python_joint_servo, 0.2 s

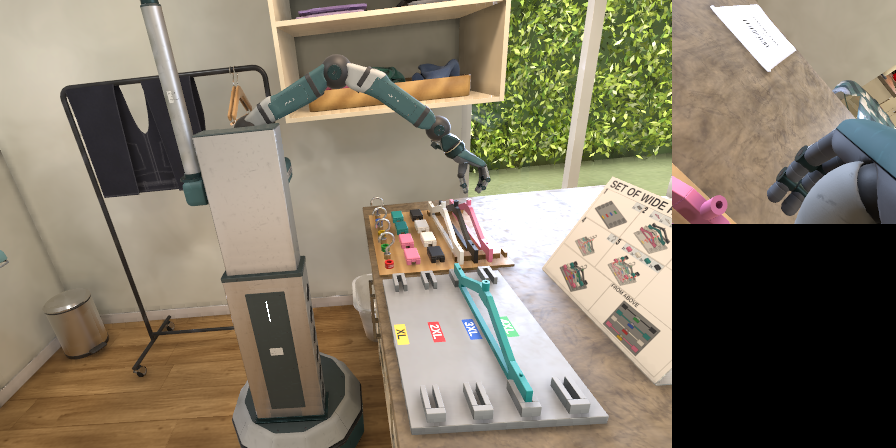R joints 96 56 72 14 -8, -6 -712 181, -8 0 -100, 0 -100 0, 22, tips 15 28 125, 21 65 125, 4 65 125. Torso joints 852. Base. Camera -1189 -324 603, 92 6 -39, 2 -99 -10
arm.servo_j([1.679, 0.982, 1.265, 0.249, -0.139])
arm.gripper.move(0.022)
arm.move_thumb(0.015, 0.028, 0.125)
arm.move_index(0.021, 0.065, 0.125)
arm.move_middle(0.004, 0.065, 0.125)
torso.move(0.852)
base.move(0.000, 0.000, 0.000)

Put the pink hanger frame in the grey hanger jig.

arm.servo_j([1.680, 0.983, 1.264, 0.249, -0.139])
arm.move_thumb(0.016, 0.028, 0.125)
base.move(0.020, 0.000, 0.000)
